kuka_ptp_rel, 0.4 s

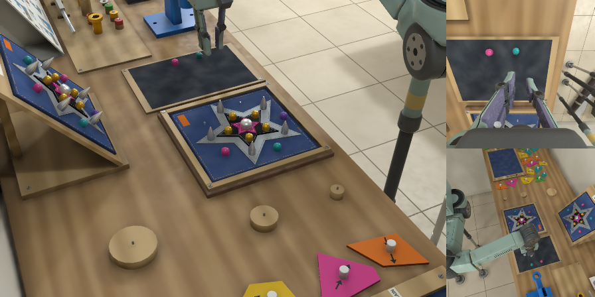R joints 103 105 -76 105 -72 99 -83, 537 -343 66, 0 1 -100, -100 3 0, 21. Torso joints 573. Base. Camera 979 637 681, -32 -69 -65, -90 44 -2

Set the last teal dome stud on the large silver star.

PTP_REL {A1 -1.58, A2 -1.85, A3 -3.83, A4 -7.23, A5 -3.73, A6 -1.27, A7 -6.75}
SET_torso({t1 -1.2})
